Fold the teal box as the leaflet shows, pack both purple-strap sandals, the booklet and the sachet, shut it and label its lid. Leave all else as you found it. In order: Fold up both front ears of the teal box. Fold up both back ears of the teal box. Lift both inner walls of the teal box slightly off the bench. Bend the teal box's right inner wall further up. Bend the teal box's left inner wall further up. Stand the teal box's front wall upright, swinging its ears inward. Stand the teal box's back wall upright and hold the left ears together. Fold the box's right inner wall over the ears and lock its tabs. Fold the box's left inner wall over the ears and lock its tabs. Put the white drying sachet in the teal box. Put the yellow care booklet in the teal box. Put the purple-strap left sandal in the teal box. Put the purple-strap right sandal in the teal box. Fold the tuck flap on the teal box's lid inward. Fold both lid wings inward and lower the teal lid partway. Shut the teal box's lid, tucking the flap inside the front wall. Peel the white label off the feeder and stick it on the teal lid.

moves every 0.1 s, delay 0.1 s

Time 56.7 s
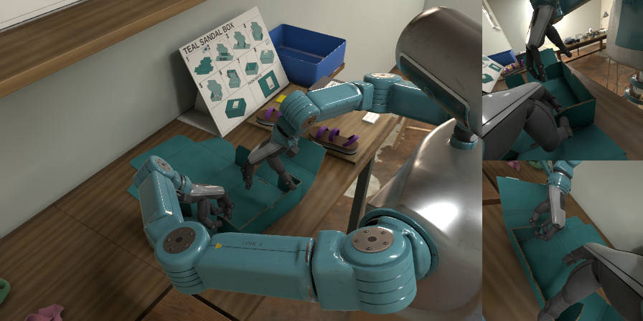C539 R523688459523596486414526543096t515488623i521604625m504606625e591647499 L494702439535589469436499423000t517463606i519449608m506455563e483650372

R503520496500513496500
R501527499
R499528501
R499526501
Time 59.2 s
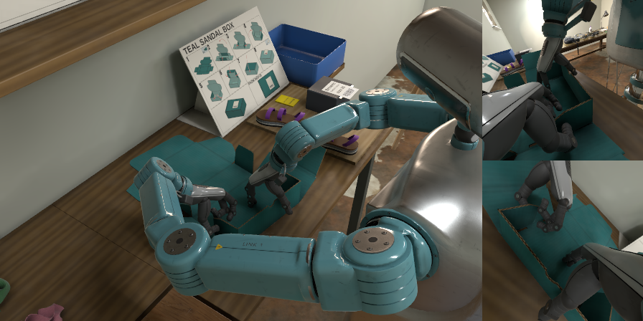C539 R522704458523596485420527553096t515491624i521604625m504604625e591656496 L494703439535589469436498423017t517476606i517430608m506456572e483650372

Rm499508499 L499500501
Rm499509499 L498495502
Rt500502500 L497489503
Rm499509499 L495481504502500502500
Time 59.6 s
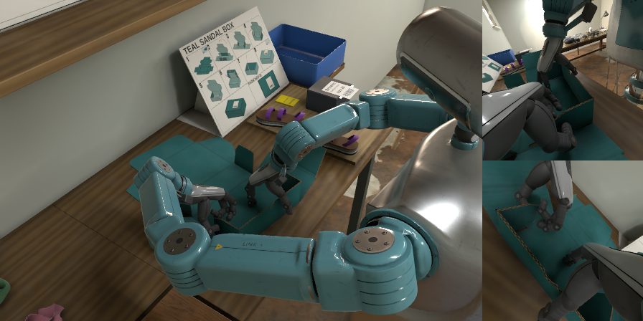C539 R522704458522596485420527554096t516490623i521604625m504604625e591656496 L494702439535589469436498423017t517475606i517430608m506457574e483649372

Rt500502500m499510499 L492476507505500505500
Rt499501500 L487475510511500513500
L483478513517500519500
Rm499510498 L478484517520500522500
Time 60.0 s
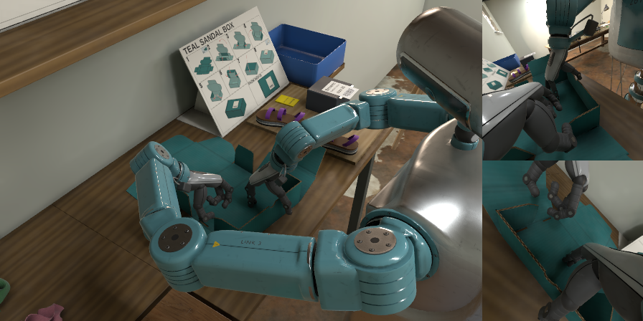C539 R522704458522596485420527554096t516492623i521604625m504606625e591656496 L489692443522595480436498423017t517475606i517430608m506457574e480644367

L474490521519500521500
L470499525516500519500
Rm499508499 L468507528514500516500e502501506
L468511529513500514500e503503510
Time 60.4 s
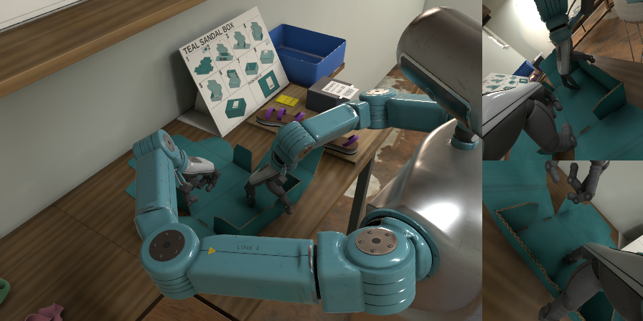C539 R522704458522596485420527554096t515492623i521604625m504609624e591656496 L477689453493600505436500423017t517475606i517430608m506457574e480643366

Rm500505500 L470511527512500513500e504505511
L480508517508500509500
hold
Rm500504500
